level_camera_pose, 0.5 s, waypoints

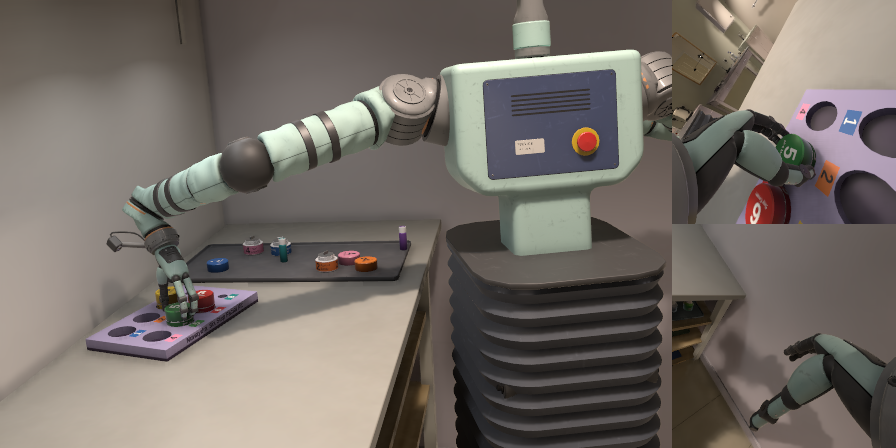R 457 380 1793, 0 100 0, -7 0 100, 81, tips 13 -10 103, 18 89 104, 3 90 105. L -331 496 1378, 0 100 -1, -65 1 76, 50, tips 22 -8 104, 20 -72 105, 3 -70 105. Base. Camera 544, -2 25 97, 100 8 0
R614595698500600500493500600081t500500500i500500500m500500500 L417624595500600499435501576050t500500500i500500500m500500500 B500500500

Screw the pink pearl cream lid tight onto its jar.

L421618598500600499430500571060t491505500i500496500m501495500
